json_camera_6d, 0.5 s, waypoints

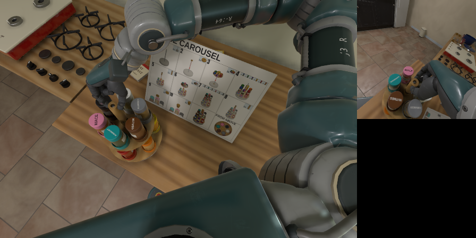R -168 -37 425, -5 64 77, -99 -14 5, 9, tips 16 30 124, 15 64 125, 7 45 63, -10 43 56, -22 42 51. Base. Head -17 66. Camera 651, 0 -41 -91
{"arm": {"position": [-0.168, -0.037, 0.425], "rotation": [-0.142, 0.754, -0.642, -0.989, -0.141, 0.053], "gripper": 0.009, "thumb": [0.016, 0.030, 0.124], "index": [0.015, 0.064, 0.125], "middle": [0.007, 0.045, 0.063], "ring": [-0.010, 0.043, 0.056], "little": [-0.022, 0.042, 0.051]}, "base": [0.000, 0.000, 0.000], "head": [-0.302, 1.149]}

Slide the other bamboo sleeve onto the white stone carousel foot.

{"arm": {"position": [-0.168, -0.027, 0.447], "rotation": [-0.142, 0.759, -0.636, -0.989, -0.141, 0.052], "gripper": 0.000, "thumb": [0.017, 0.045, 0.119], "index": [0.017, 0.050, 0.121], "middle": [0.007, 0.045, 0.063], "ring": [-0.011, 0.042, 0.056], "little": [-0.022, 0.042, 0.051]}, "base": [0.000, 0.000, 0.000], "head": [-0.299, 1.149]}
